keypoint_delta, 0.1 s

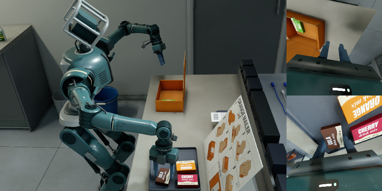R 1 968 916, -6 98 -18, 95 0 -32, 55. L 45 859 1736, 21 93 -29, 21 24 95, 30. Base. Camera 1001, -5 53 85, 100 9 0

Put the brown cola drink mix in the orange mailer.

R500500500504500498496500502 L500500500 B500500500
